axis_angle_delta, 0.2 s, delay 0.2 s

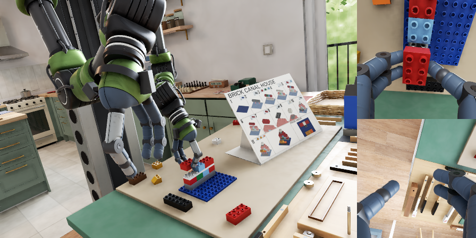R 600 -320 316, 0 0 -100, -33 94 0, 45, tips 0 -32 145, 12 30 146, -12 31 146. L 353 19 107, -4 0 -100, 100 -5 -4, 25, tips 0 20 144, 12 -22 146, -12 -22 146. Base. Camera 921 -531 467, -70 67 -25, 71 68 -17

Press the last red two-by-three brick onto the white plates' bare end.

right position: 0.0 0.0 0.0; rotation: 0.90 0.43 -0.02 0.1; thumb: 0.0 0.0 -0.1; middle: 0.0 0.0 0.0
left position: 0.1 0.0 -0.3; rotation: 0.91 -0.41 0.05 0.7; gripper: 1.0; thumb: 0.0 -2.3 -1.0; index: 0.0 2.1 -0.8; middle: 0.0 2.0 -0.8
base: 0.0 0.0 0.0
